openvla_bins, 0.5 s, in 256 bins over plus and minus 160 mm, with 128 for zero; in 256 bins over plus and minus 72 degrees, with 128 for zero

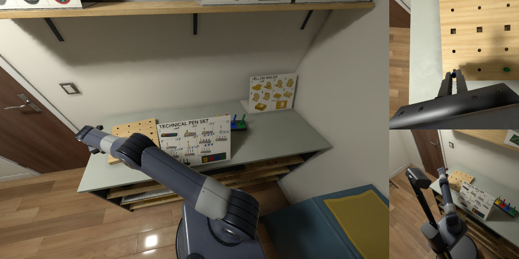R -505 126 777, -14 45 88, 85 -40 34, 12. Base. Head -9 49. Camera 1598, 0 -65 -76

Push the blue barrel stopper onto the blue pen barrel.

148 81 89 128 129 129 1 128 128 128 128 128
